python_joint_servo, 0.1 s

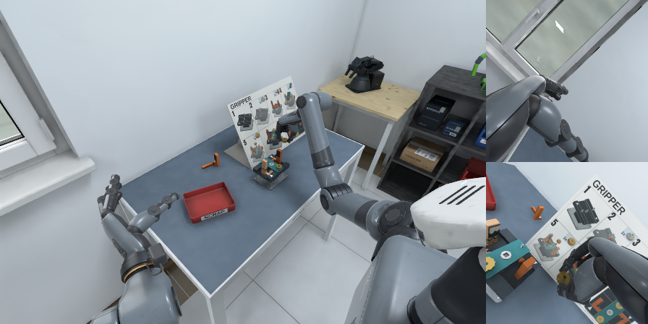R joints 35 35 40 84 27 -101 -30, 549 -594 936, 1 -2 -100, 100 3 1, 8, tips 16 28 123, 25 62 125, 6 45 64, -13 42 57. L joints 29 25 7 125 -135 56 -98, 556 68 1204, 39 -92 -1, -91 -39 -15, 96, tips 17 13 122, 29 -106 124, 6 -107 125, -18 -107 121. Torso joints 555. Camera 198 255 1582, 42 -63 -65, -84 -55 0
right.servo_j([0.617, 0.612, 0.695, 1.462, 0.464, -1.764, -0.517])
right.gripper.move(0.008)
right.move_thumb(0.016, 0.028, 0.123)
right.move_index(0.025, 0.062, 0.125)
right.move_middle(0.006, 0.045, 0.064)
right.move_ring(-0.013, 0.042, 0.057)
left.servo_j([0.510, 0.435, 0.130, 2.178, -2.354, 0.979, -1.702])
left.gripper.move(0.096)
left.move_thumb(0.017, 0.013, 0.122)
left.move_index(0.029, -0.106, 0.124)
left.move_middle(0.006, -0.107, 0.125)
left.move_ring(-0.018, -0.107, 0.121)
torso.move(0.555)

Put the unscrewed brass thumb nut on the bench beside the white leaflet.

right.servo_j([0.568, 0.567, 0.722, 1.445, 0.454, -1.692, -0.574])
right.gripper.move(0.000)
right.move_thumb(0.020, 0.043, 0.119)
right.move_index(0.024, 0.047, 0.119)
right.move_middle(0.006, 0.044, 0.064)
left.servo_j([0.512, 0.436, 0.131, 2.177, -2.354, 0.981, -1.701])
torso.move(0.554)
